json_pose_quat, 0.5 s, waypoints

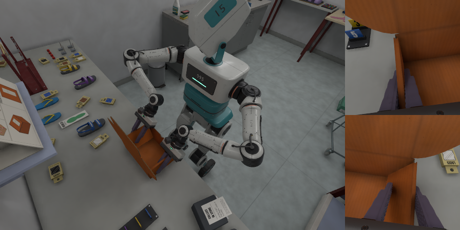R 541 -77 889, 62 0 -79, -1 -100 0, 45. L 550 142 855, 68 0 -74, -1 -100 -1, 9. Base. Camera 777 431 1730, -47 -45 -76, -74 67 6
{"right": {"position": [0.541, -0.077, 0.889], "rotation": [0.001, 0.945, -0.004, 0.326], "gripper": 0.045}, "left": {"position": [0.550, 0.142, 0.855], "rotation": [0.002, -0.932, 0.006, -0.362], "gripper": 0.009}, "base": [0.000, 0.000, 0.000]}

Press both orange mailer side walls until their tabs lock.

{"right": {"position": [0.546, -0.077, 0.878], "rotation": [0.001, 0.941, -0.003, 0.338], "gripper": 0.041}, "left": {"position": [0.549, 0.142, 0.852], "rotation": [0.002, -0.934, 0.008, -0.357], "gripper": 0.000}}
